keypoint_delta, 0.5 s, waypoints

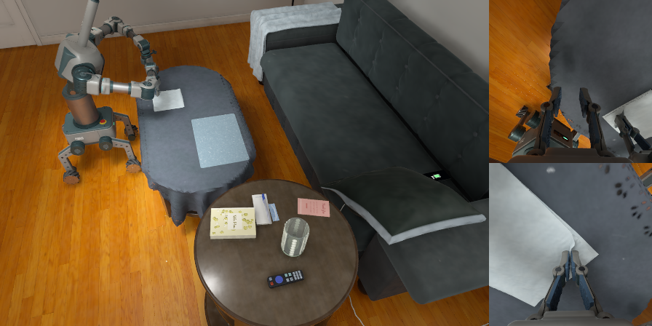R -614 1503 1962, -1 100 1, -87 -1 49, 2. L -688 1448 2147, 0 100 -1, 87 -1 -50, 32. Base. Camera 1521, 1 75 66, 100 -1 0

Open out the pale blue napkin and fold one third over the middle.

R541465477496499499507499500 L511506469 B500500500
